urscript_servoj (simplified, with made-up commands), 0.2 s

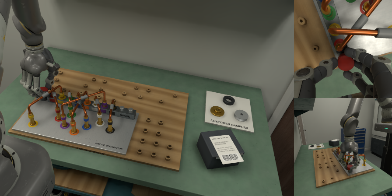R joints -15 49 12 99 -26 39 -137, 574 224 70, 0 0 -100, -95 30 0, 35, tips 0 -23 174, 30 11 173, 0 35 178, -30 12 173. Torso joints 927. Base. Camera -120 -318 758, 75 13 -65, 26 -96 9
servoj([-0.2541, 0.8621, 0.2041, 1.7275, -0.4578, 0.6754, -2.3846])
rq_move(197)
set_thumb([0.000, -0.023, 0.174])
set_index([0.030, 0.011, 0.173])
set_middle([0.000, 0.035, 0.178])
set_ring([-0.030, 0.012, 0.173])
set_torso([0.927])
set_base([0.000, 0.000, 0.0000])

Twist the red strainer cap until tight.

servoj([-0.2758, 0.8541, 0.1787, 1.7360, -0.4196, 0.6668, -2.2752])
rq_move(222)
set_thumb([0.000, 0.001, 0.162])
set_index([0.030, 0.008, 0.173])
set_middle([0.000, 0.005, 0.170])
set_ring([-0.030, 0.010, 0.173])
set_base([0.000, 0.000, 0.0002])
